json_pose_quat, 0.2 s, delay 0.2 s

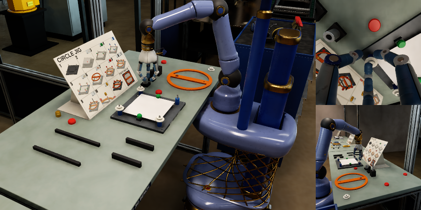R 420 194 95, 1 0 -100, -42 91 0, 24, tips 0 -21 147, 17 10 147, -17 10 147. Base. Camera -186 1347 747, 37 -77 -53, -90 -43 0
{"arm": {"position": [0.420, 0.194, 0.095], "rotation": [0.004, -0.214, 0.977, 0.001], "gripper": 0.024, "thumb": [0.000, -0.021, 0.147], "index": [0.017, 0.010, 0.147], "middle": [-0.017, 0.010, 0.147]}, "base": [0.000, 0.000, 0.000]}

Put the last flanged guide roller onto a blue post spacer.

{"arm": {"position": [0.379, 0.108, 0.086], "rotation": [0.000, -0.170, 0.986, 0.001], "gripper": 0.037, "thumb": [0.000, -0.027, 0.147], "index": [0.023, 0.013, 0.147], "middle": [-0.023, 0.014, 0.147]}}
